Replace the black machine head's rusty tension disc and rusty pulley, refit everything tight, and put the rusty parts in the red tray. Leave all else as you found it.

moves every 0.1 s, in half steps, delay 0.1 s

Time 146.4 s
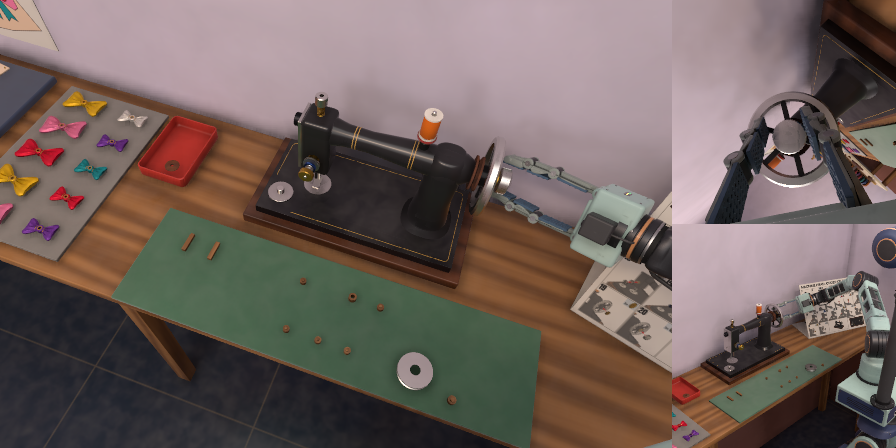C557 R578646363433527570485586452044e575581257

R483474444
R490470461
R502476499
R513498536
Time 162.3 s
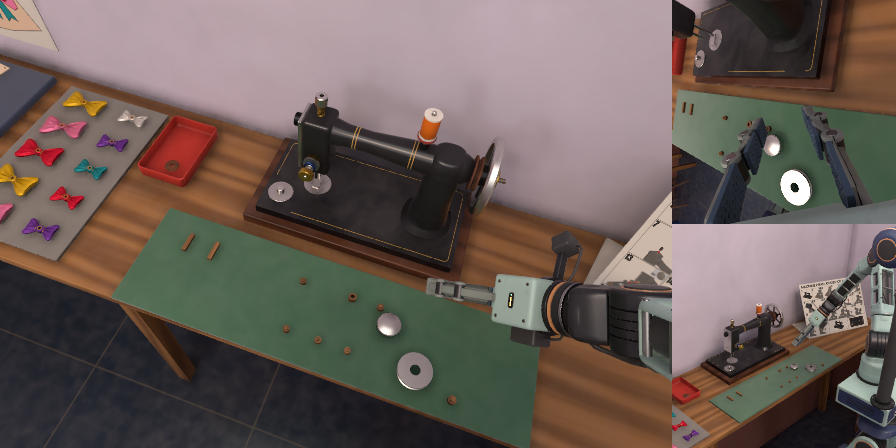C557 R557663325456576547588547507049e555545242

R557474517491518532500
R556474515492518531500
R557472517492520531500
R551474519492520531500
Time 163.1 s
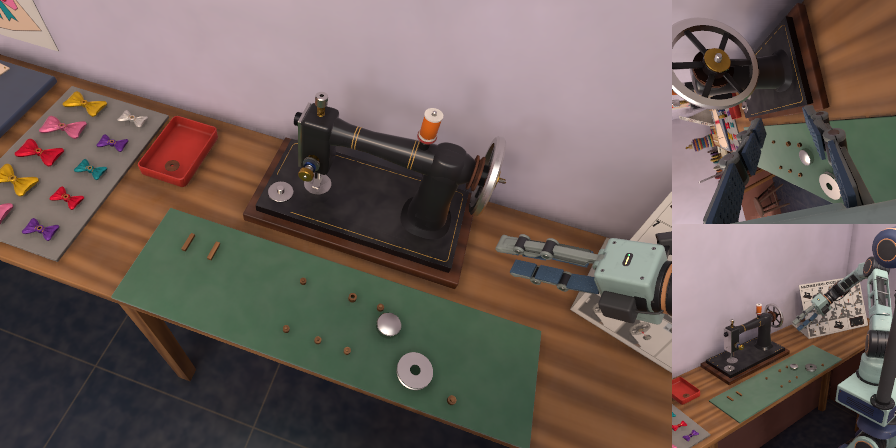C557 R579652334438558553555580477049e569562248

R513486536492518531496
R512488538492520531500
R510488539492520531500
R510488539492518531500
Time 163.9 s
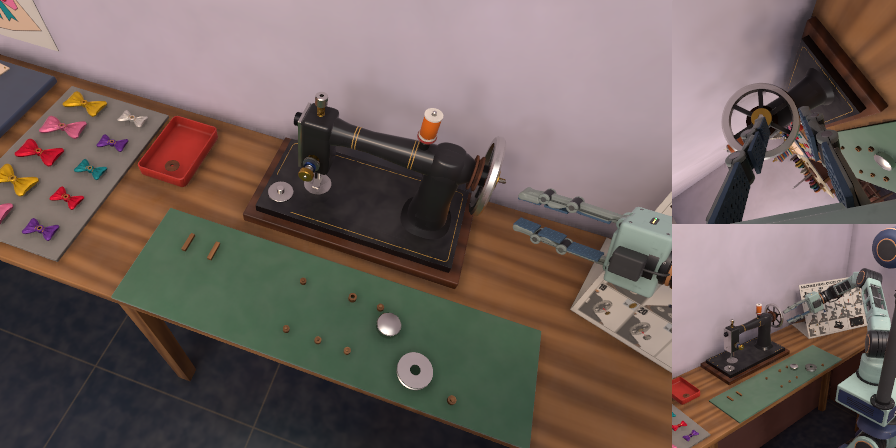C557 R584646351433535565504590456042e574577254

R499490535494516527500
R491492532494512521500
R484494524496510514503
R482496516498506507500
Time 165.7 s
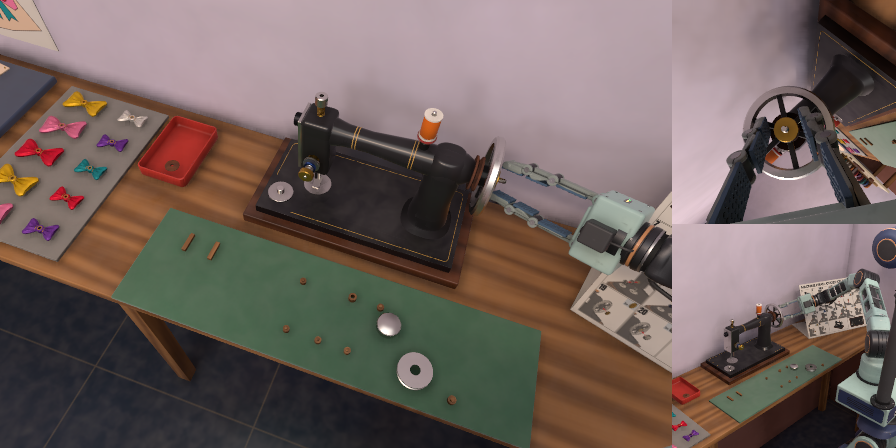C557 R576644360434527571484587453040e573577257

hold
hold
R500500500500500500460
hold
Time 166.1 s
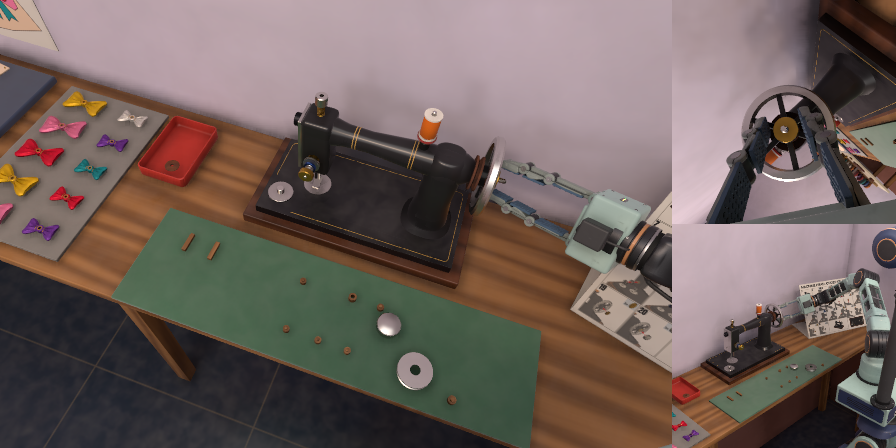C557 R576644361434527571484587453040e573577257

hold
hold
hold
hold
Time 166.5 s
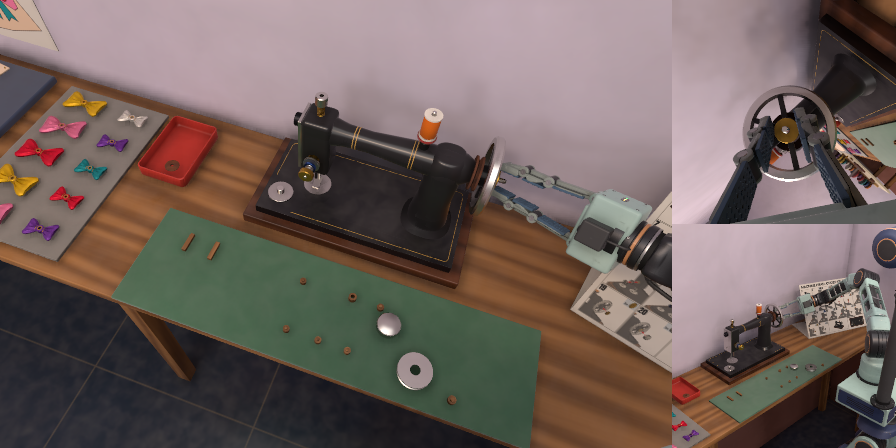C557 R576644361435527571484587453029e573577257

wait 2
R505500496
R513500494
R526502488
R535502483500498497500
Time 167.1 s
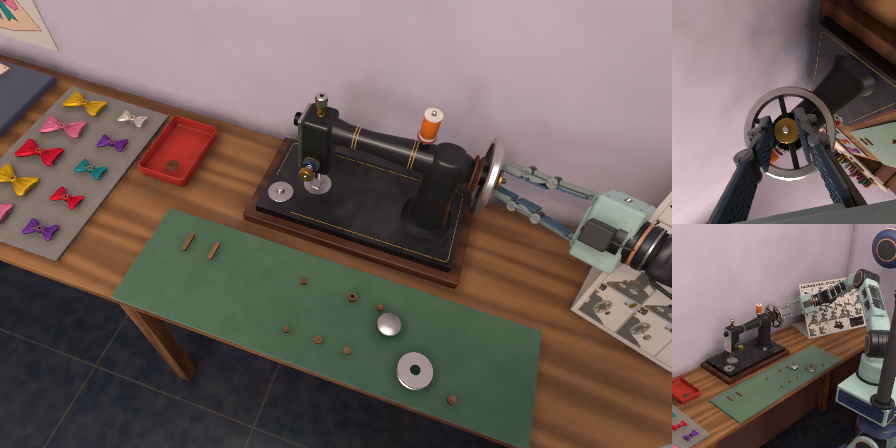C557 R579644360434527570484587452029e574578256

R531506475503494492500
R525506468505492485500
R511508467507488478500
R500510463508484472500
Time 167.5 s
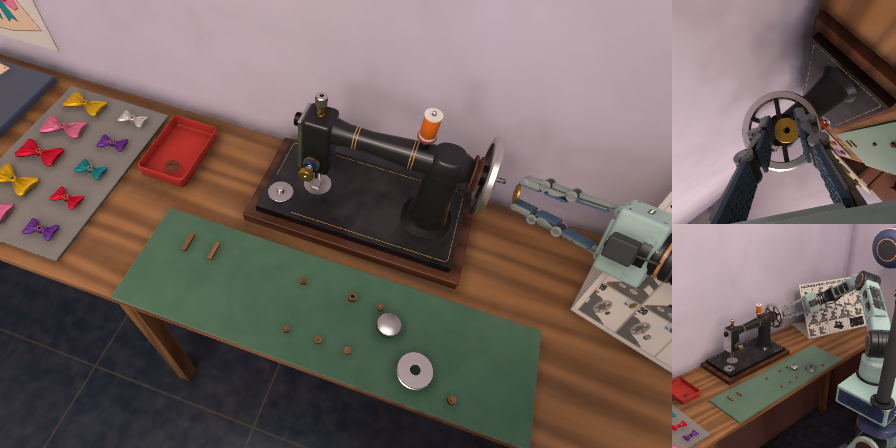C557 R584646353433532567497589455029e575579255

R493512461508482469500
R490512461509480468500
R489514460509480468500
R489514460509480468500
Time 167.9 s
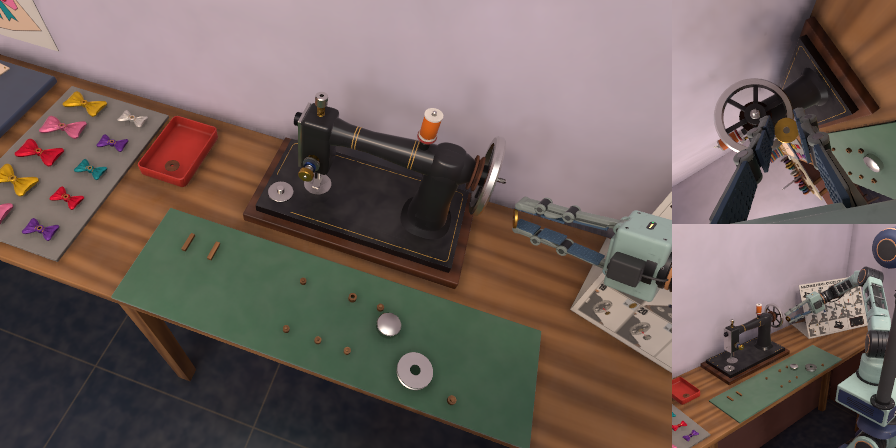C557 R582648345433543561524590463029e573572252

R491512460509480468500
R490512461508480469500
R488514462509480468500
R485516465509480468500
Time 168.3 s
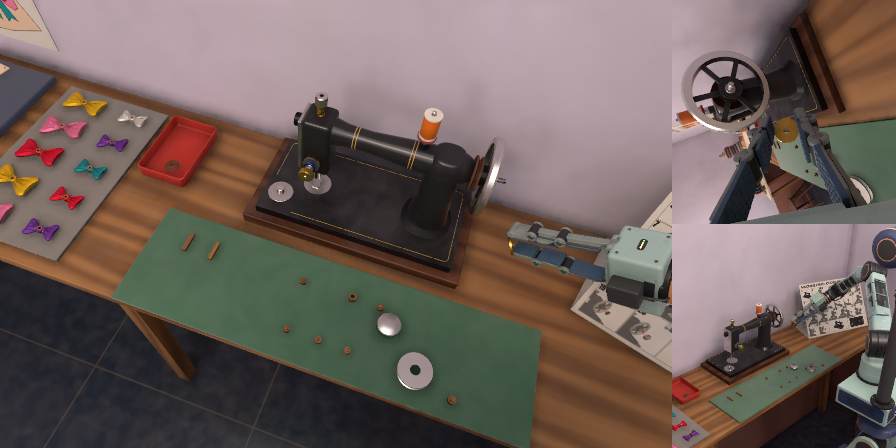C557 R580651336437555555550583475029e570564248

R479518473509480468500
R473520481509482468500
R467524486506482468500
R464526492506480468500
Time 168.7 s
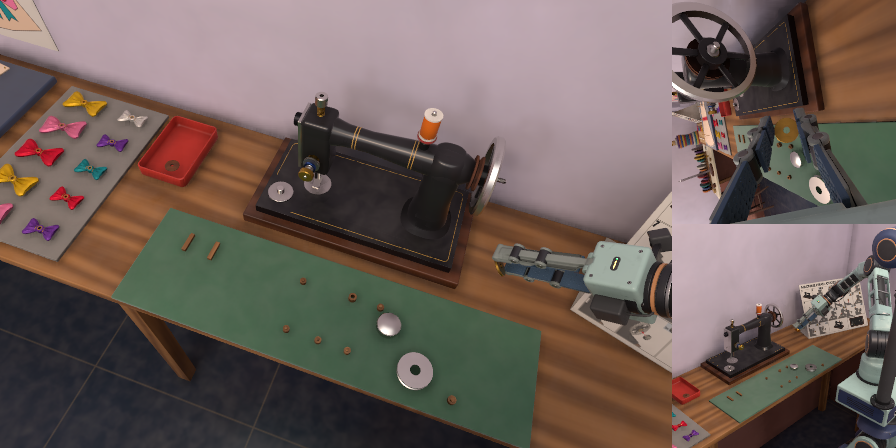C557 R574656331444566550572569489029e564555246

R461528494509480468500
R461528494509482468500
R461526494509482468500
R462526496509480468500
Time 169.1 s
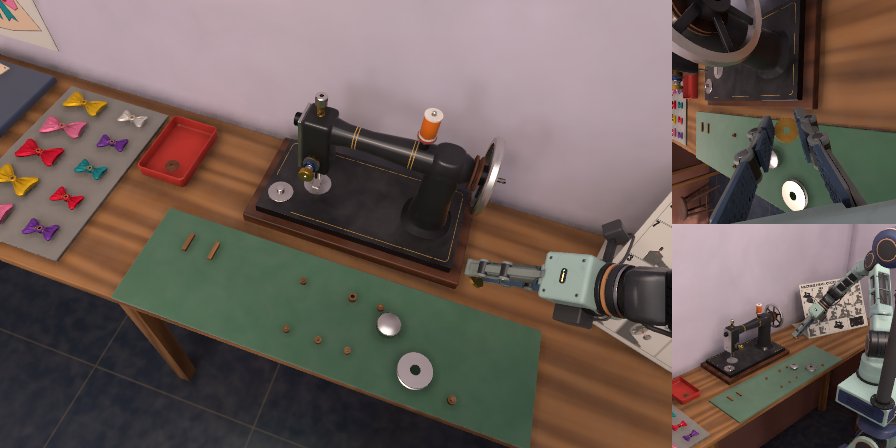C557 R565662330455575548587549505029e559549245

R461528494509480468500
R461528494509482468500
R461526494509482468500
R462526496508482469500
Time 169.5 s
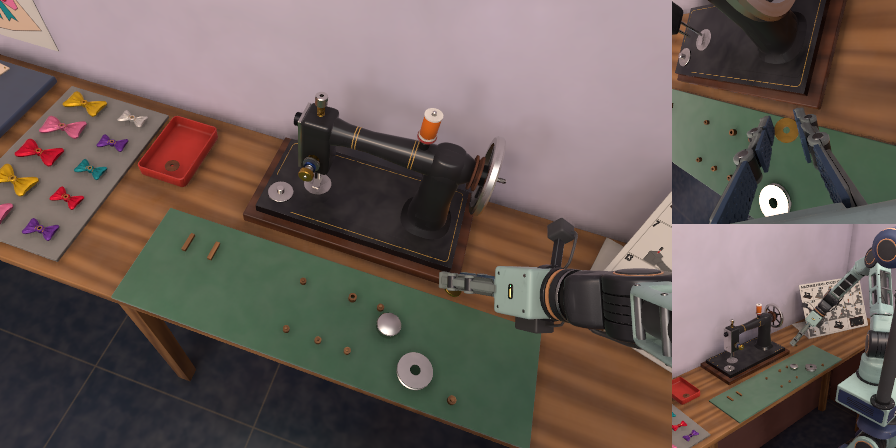C557 R557668329467582548594525521029e555544244

R462530496508482469500
R465534496508484472500
R473536494506488479500
R480540496505490485500
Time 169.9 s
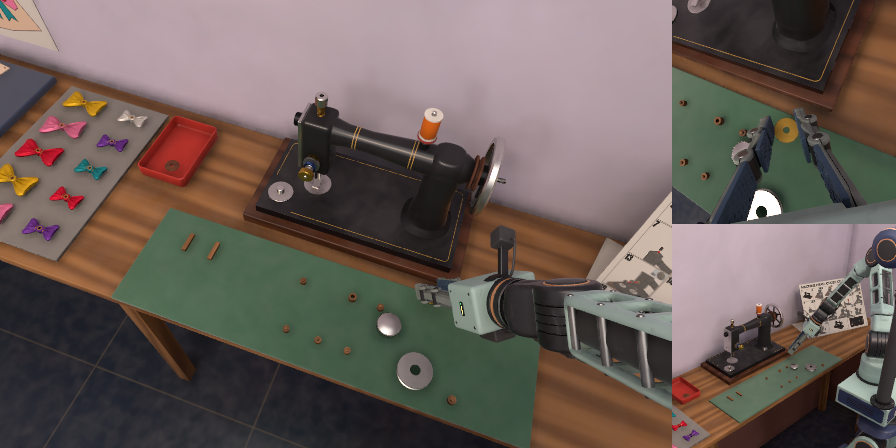C557 R549675329479585549594504533029e556545243

R490540498503494492500
R497534500502498496500
R497522500
R499512498
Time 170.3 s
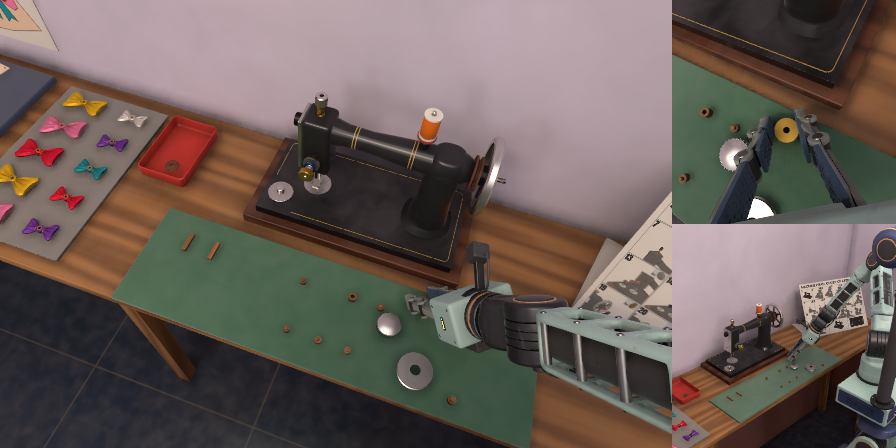C557 R548683328481585550593500536029e562551243

R500506500
hold
hold
R500500500500500500500
hold
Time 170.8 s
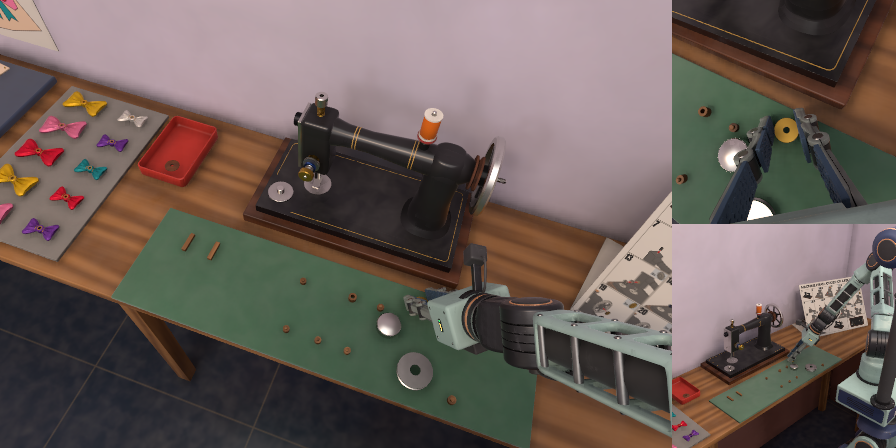C557 R548683328481585550593499536029e562552243

hold
hold
R500500500500500500515
R500500500500500500511
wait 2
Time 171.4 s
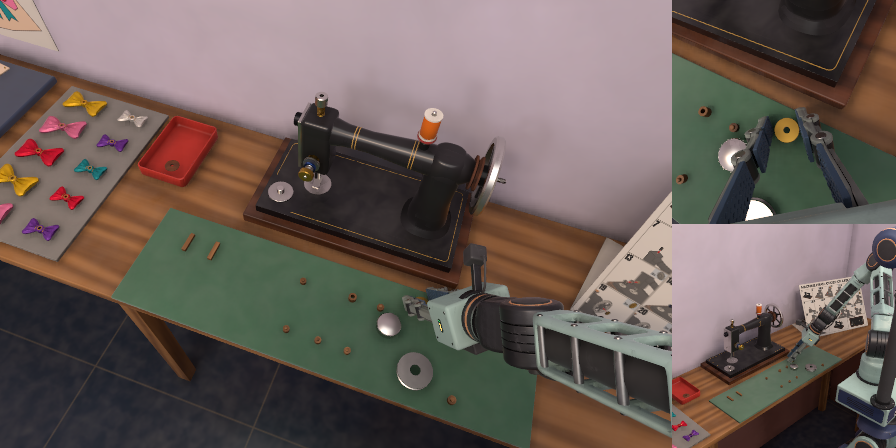C557 R547683328481585550593499536040e562552243

R501498502
R503492500498502504500
R506482500498504507500
R513474502496506511500
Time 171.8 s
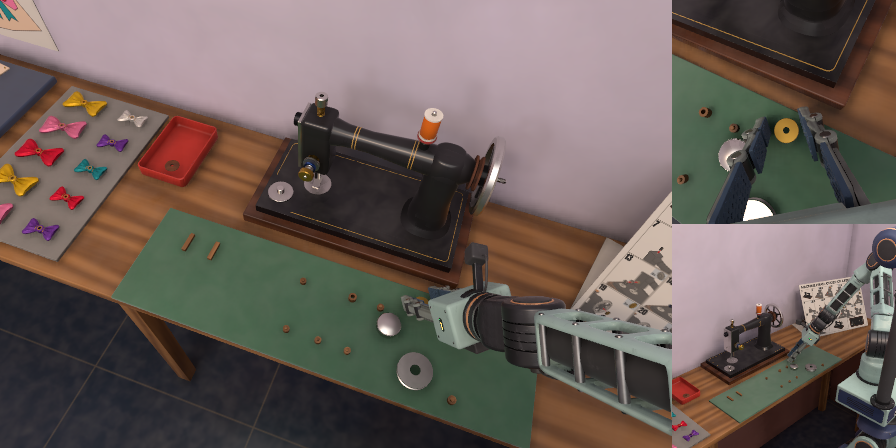C557 R548682328480585550594501535040e561550243

R520468504493510517500
R527466506491514524500
R532468506492516528500
R535470507492518531500
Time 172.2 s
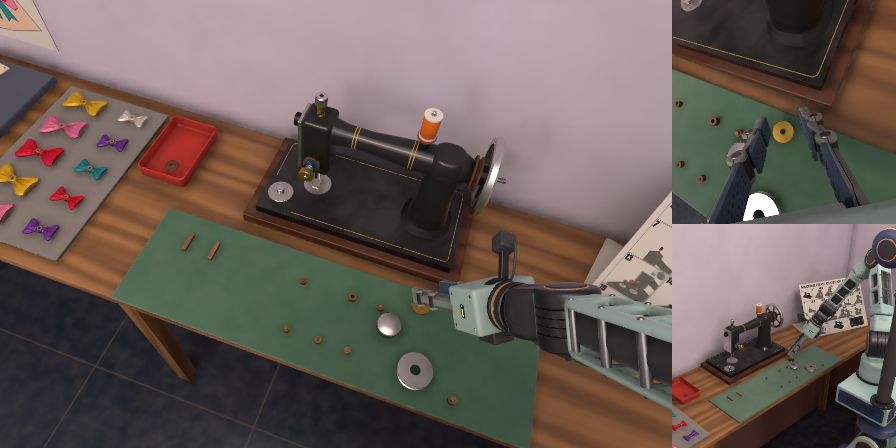C557 R553675329472583548595516527040e556546245

R535470507491518532500
R533472508489518530500
R535472507491518529500
R535470507492518531500
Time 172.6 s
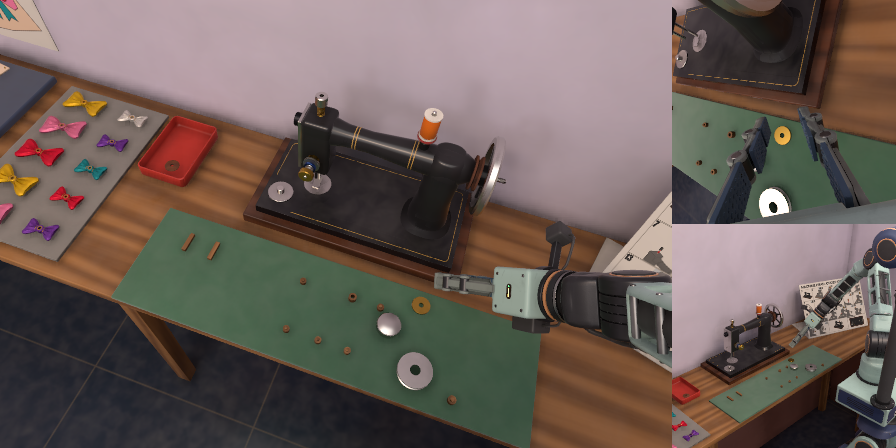C557 R561668331460579547591540511040e558549247

R535470507491518532500
R533472508492518531500
R536472508492518531500
R536470508491518532500
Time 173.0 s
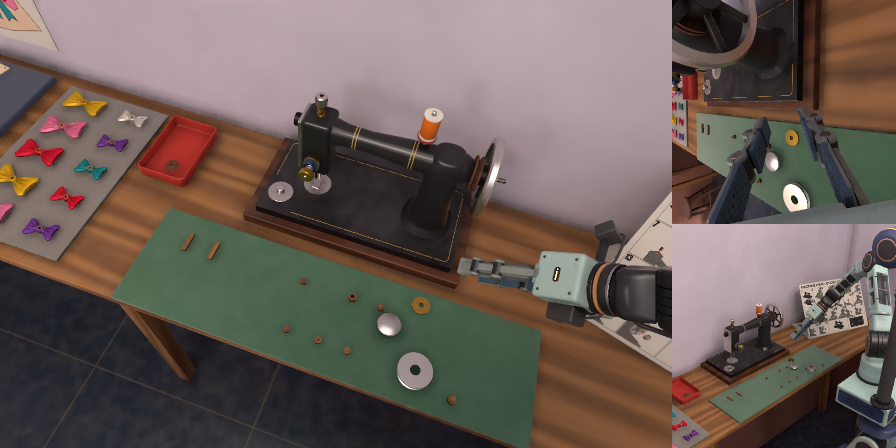C557 R568662332448571548580560496040e563554248

R533472511491520532507
R529474515492520531500
R526476520492518531519
R524482527491518532500
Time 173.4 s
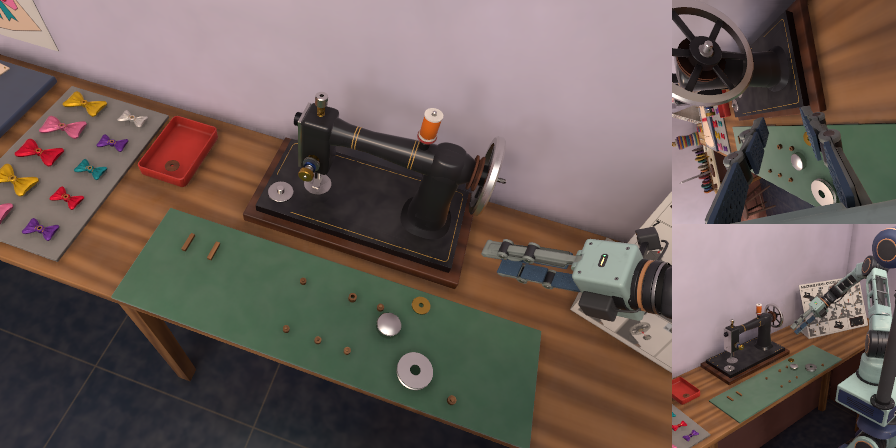C557 R575655334440561552561577481049e568561249

R519484534491518532524
R514484538492520531500
R513484539492520531527
R514486538492518531500
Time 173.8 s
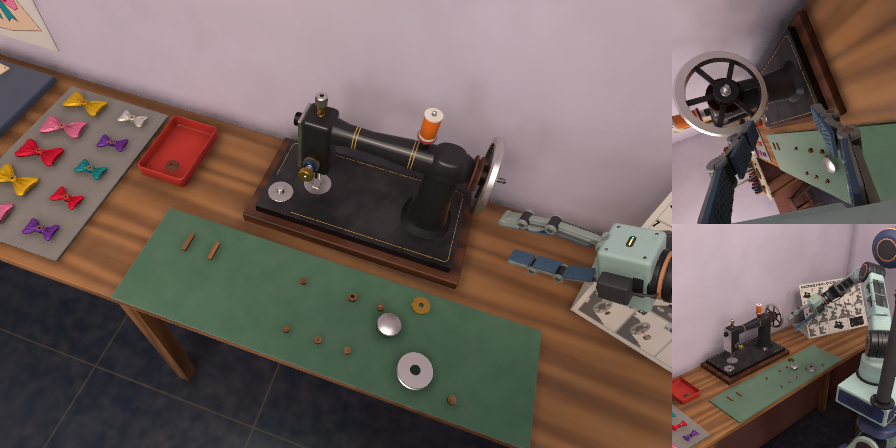C557 R579652342434550557538587468079e572570252

R516486539492518531526
R516486539491520529500
R513486539491520529526
R512486538492518531500
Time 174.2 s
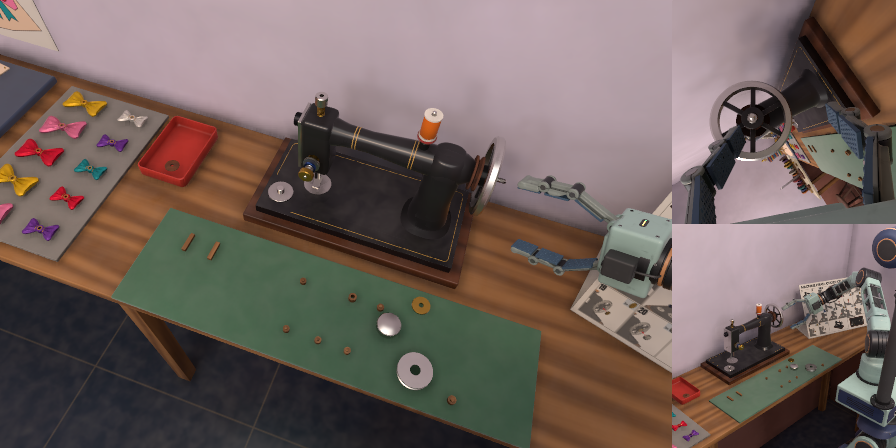C557 R583648350433538563512590458112e574578255

R506486537492516528520
R495488536494514524500
R482492531496512517507
R473496524496508511500
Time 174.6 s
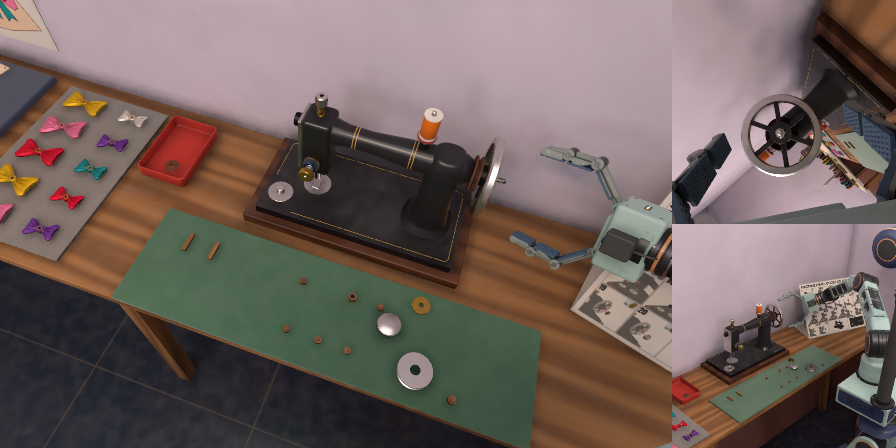C557 R583646359433528569489588453137e574581258

R469496516500504506500
R474498512
R482500507
R491500502
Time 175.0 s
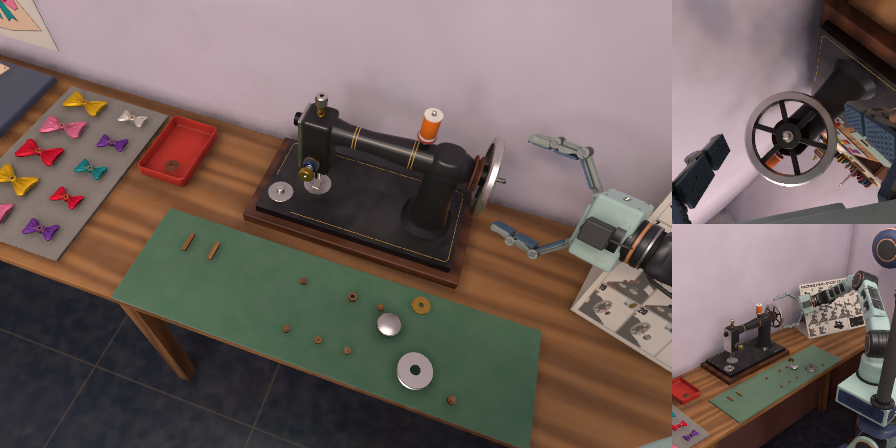C557 R577645362434526571484587453138e573579258

hold
hold
R496500501
R490500504
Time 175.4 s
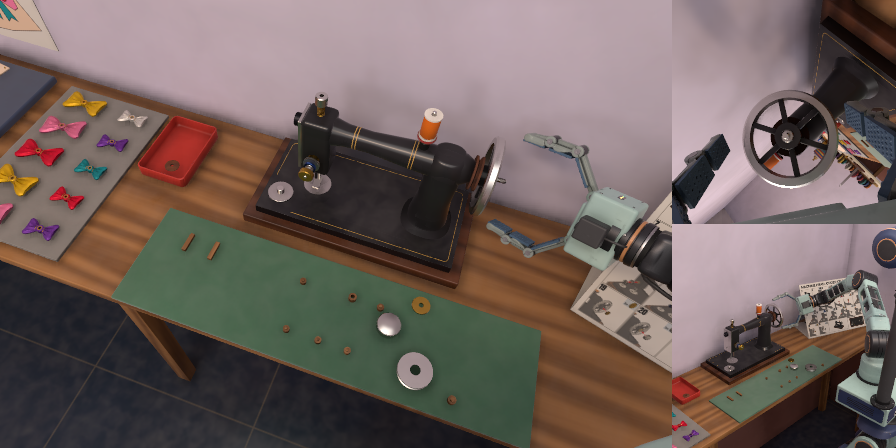C557 R576645362434526571484587453138e573578258

R481500506
R477500507
R477500507
R477500507497500500500
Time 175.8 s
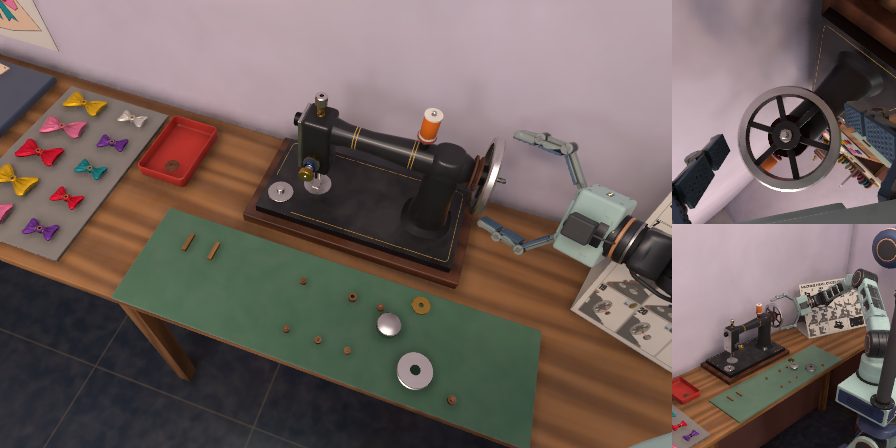C557 R571645364434526571484587453138e572577258

R481500506
R488500505
R496500501
hold
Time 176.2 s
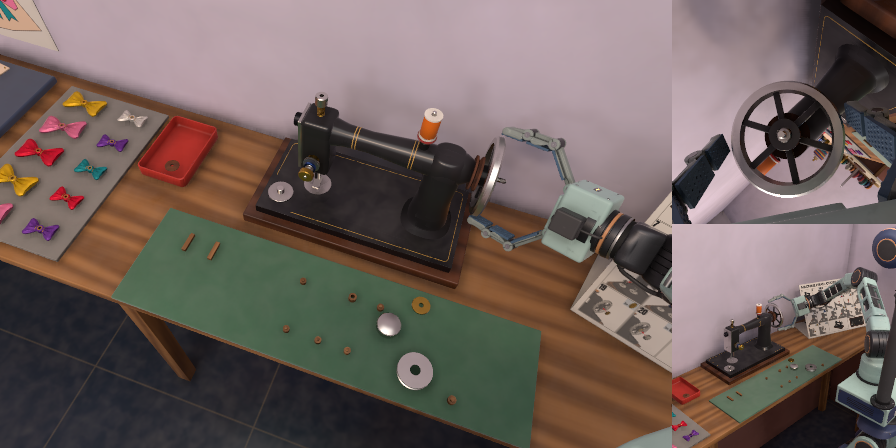C557 R568645365434527570484586452138e571575259

hold
R500500500500500500460
R500500500500500500460
R500500500500500500460
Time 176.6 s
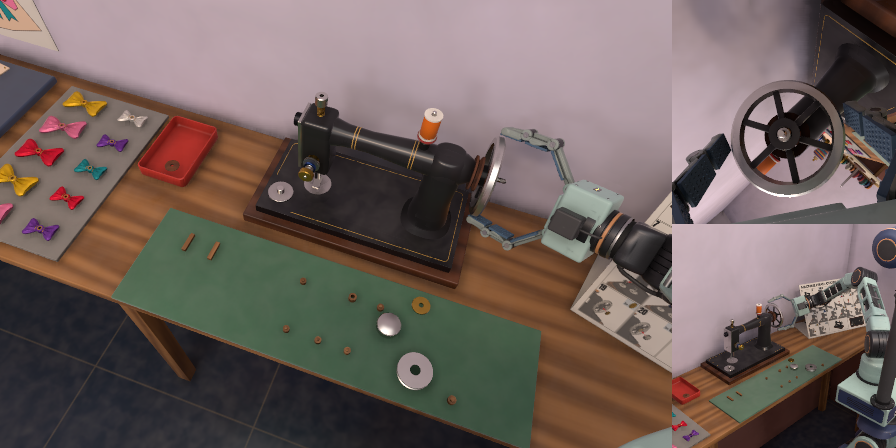C557 R568645365434527570484586452127e571575259

R500500500500500500460
R500500500500500500490
R500500500500500500490
R500500500500500500490
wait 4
R509500498
R517500496
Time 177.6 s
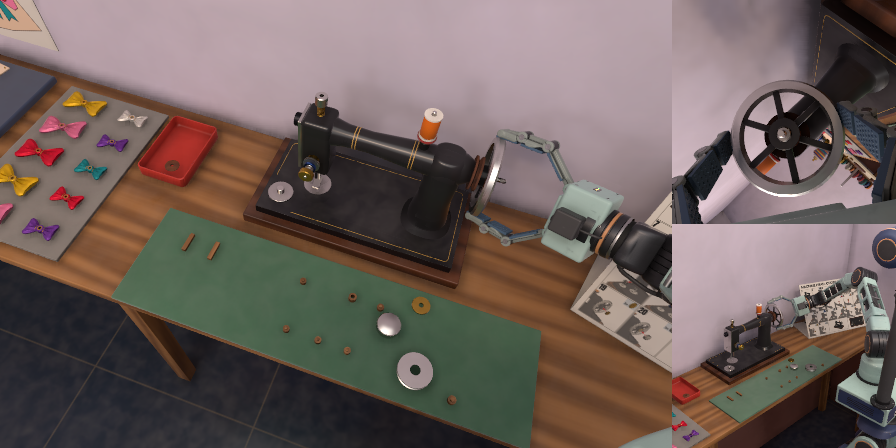C557 R568645365434527570484586452126e571575259

R532500491
R539500487
R547502483502500499500
R547502478503498495500
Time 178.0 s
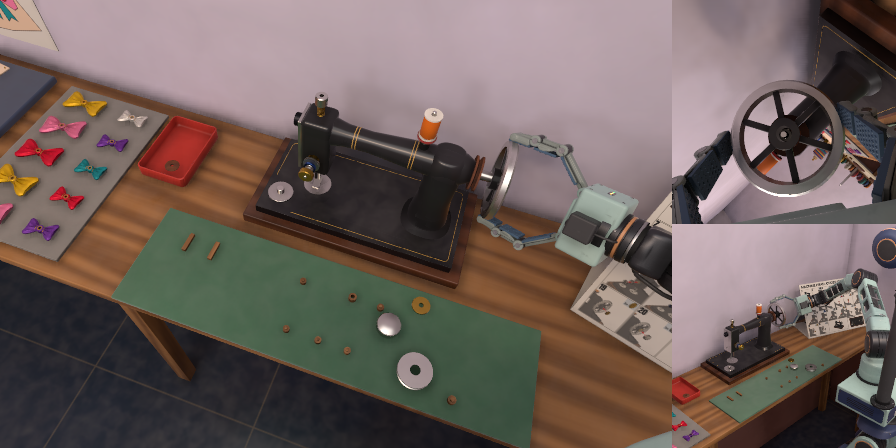C557 R575646362434528570485586452126e573579258

R539498471505494490500
R526502466507490483500
R514506461507486478500
R504508459508484472500
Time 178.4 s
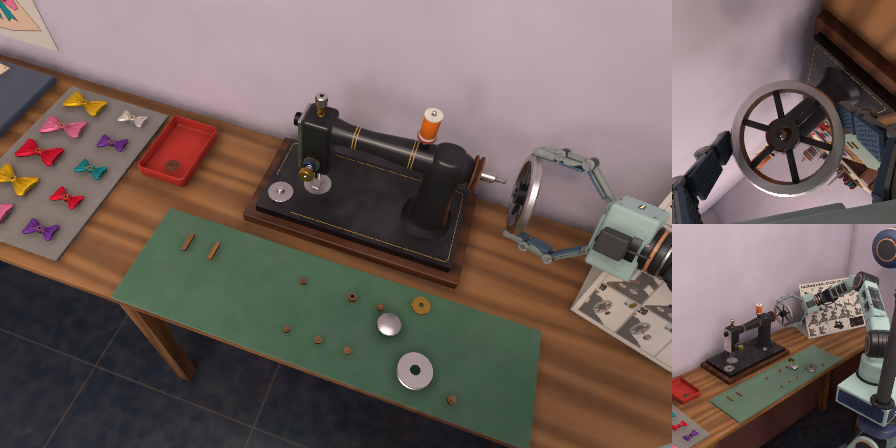C557 R583647356433531567496589455126e575580256

R500508457509482471500
R499510456511482470500
R499512453509482468500
R500510455508482469500
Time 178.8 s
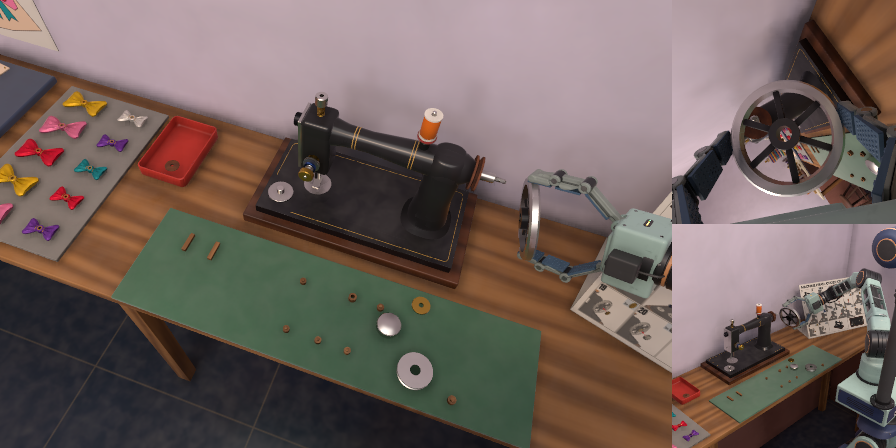C557 R583650346433543561523590462126e573573253

R500510455508480469500
R499512456508480469500
R500512457509482468500
R499512459511482470500
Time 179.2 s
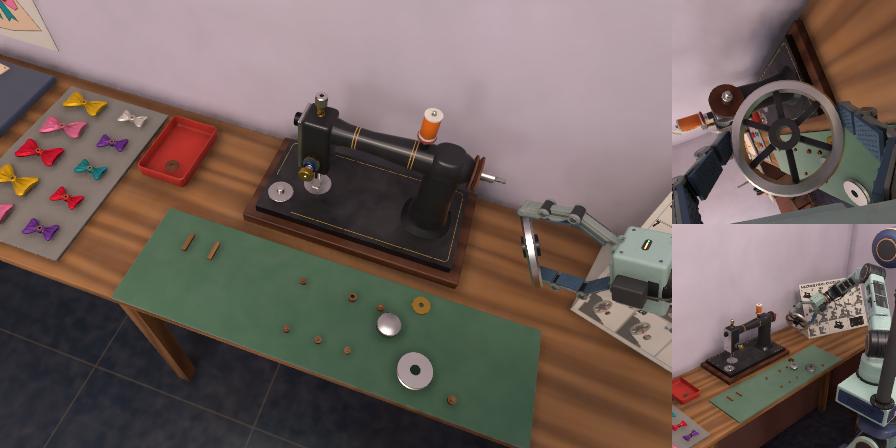C557 R583653336437555555550583474126e571566249

R494516463509482471500
R491520465508480469500
R489522470508480469500
R489524472508482469500
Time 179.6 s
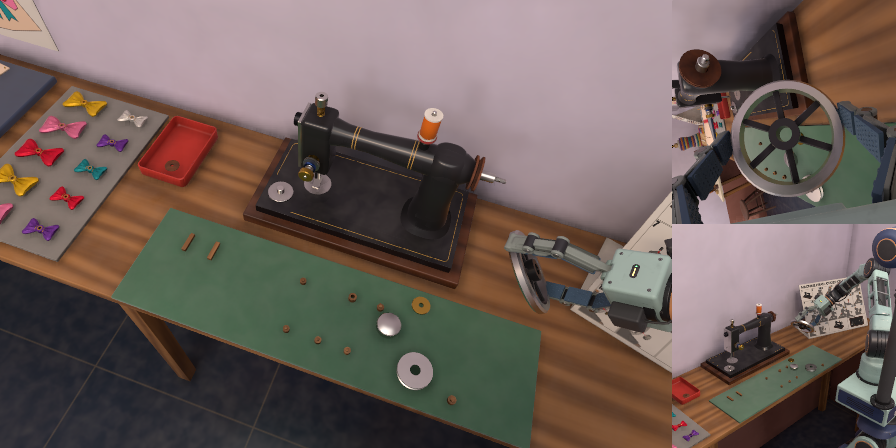C557 R582658329444566550571570488126e567559245

R488526474508482469500
R489524475508482469500
R489524475509480468500
R488524474509480468500
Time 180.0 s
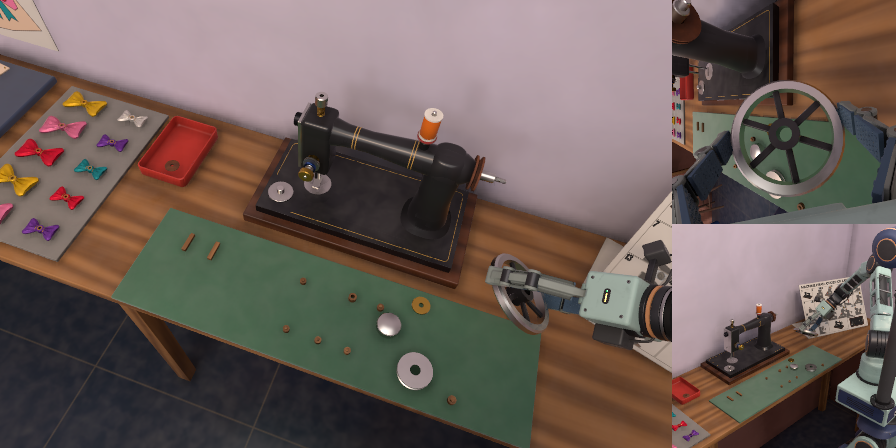C557 R579664323454575548586551503126e564553242

R488524474509482471500
R488524474509482471500
R488526474508482469500
R489524475508482469500
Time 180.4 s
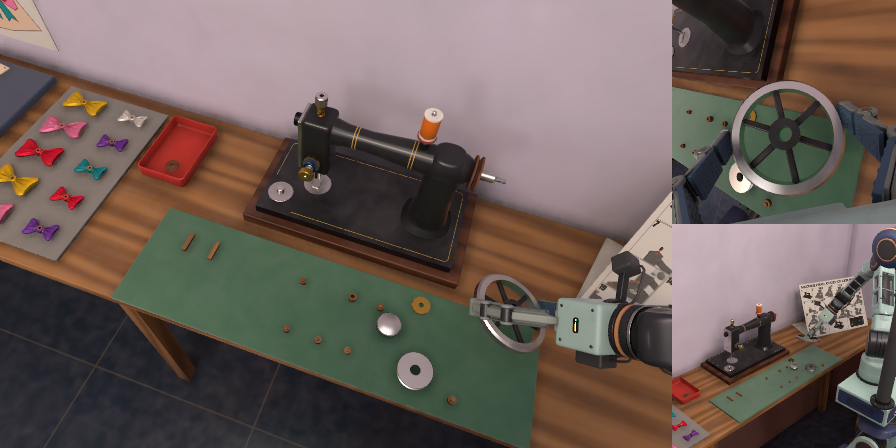C557 R576670318466581548594528519126e561548238

R489526475508482472500
R489528478507484475500
R493534482506488479500
R494538487505490485500
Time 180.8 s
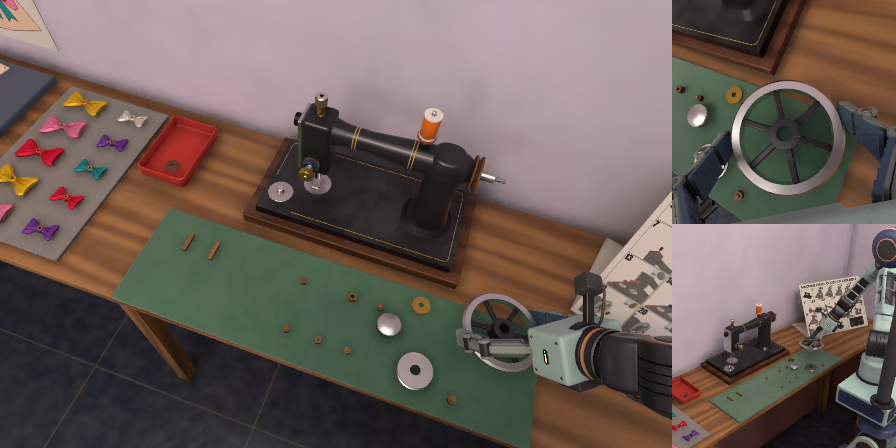C557 R574677313478584549594506533126e562549233

R496536493502494493500
R499530496500498497500
R500518497
R500508497
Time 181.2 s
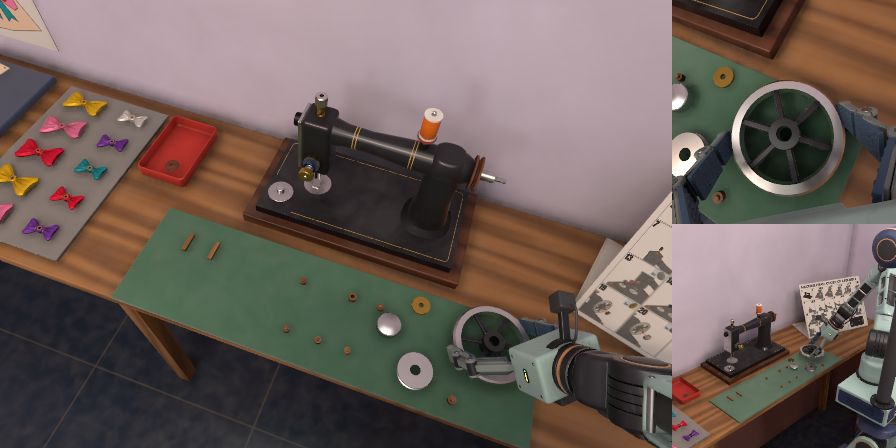C557 R573685312481585550593500536126e567554231

hold
hold
R500500497500500500515
hold
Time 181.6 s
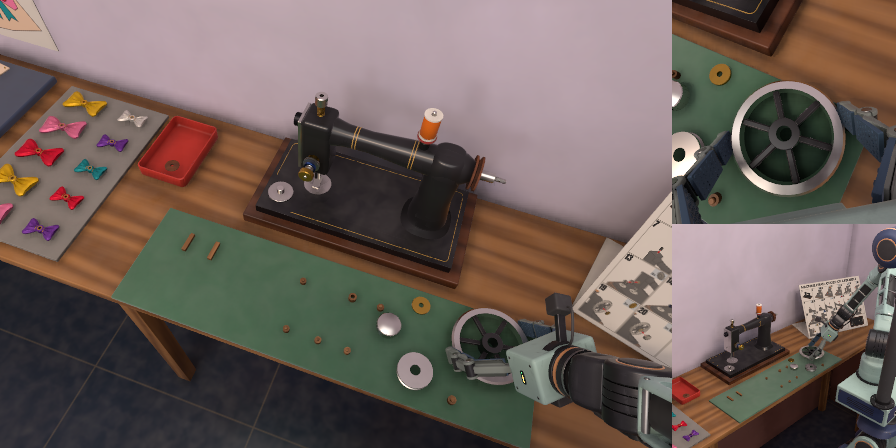C557 R573686312481585550593500536126e567554231

hold
hold
R498494501e492492507
R498484501
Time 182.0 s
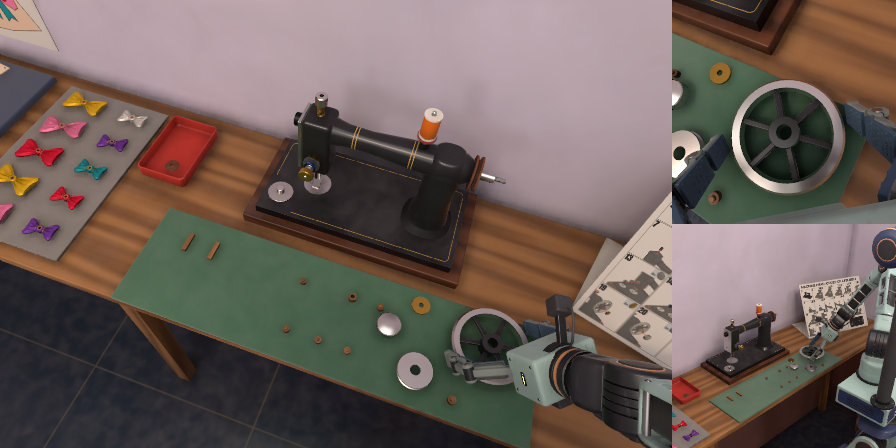C557 R573686312481585550593500536138e567553232

R500470503500502503500
R502460506498504507500
R508454509496508514500
R509454513493512519500
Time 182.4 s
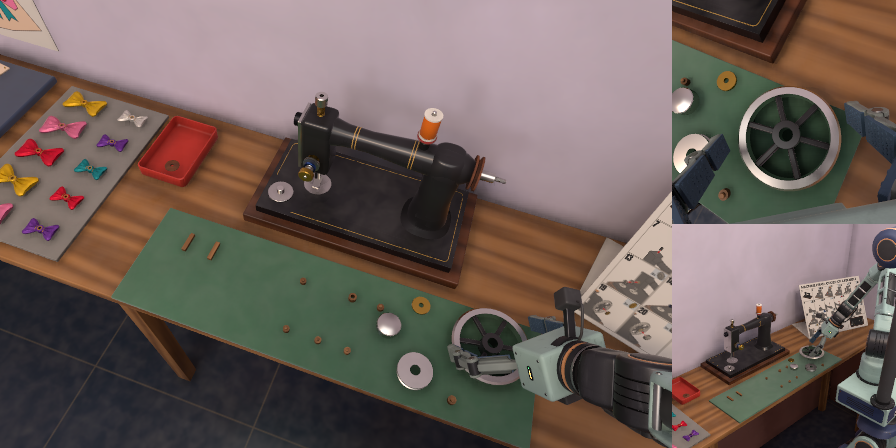C557 R573678313479584549594503534138e561548233

R512458516493514525500
R513466521492516528500
R514472522492518531500
R511472522491518532500
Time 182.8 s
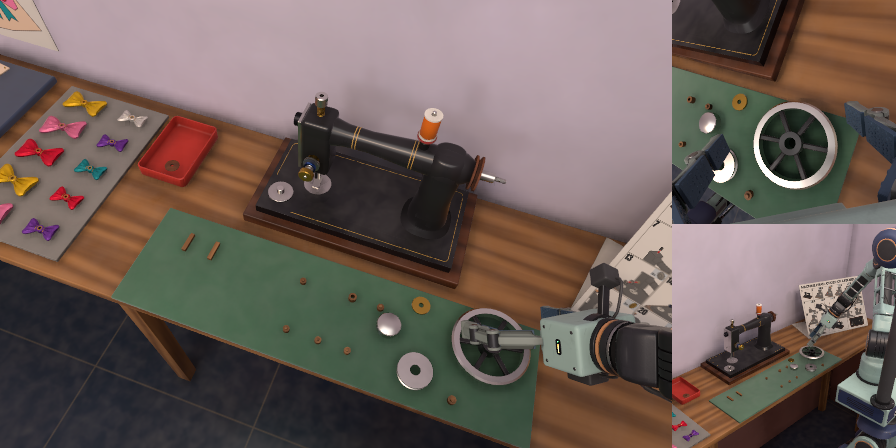C557 R576670316469582548595523522138e560548239

R514470522489518530500
R514472522491516529500
R513472521492516531500
R514472522492518531500
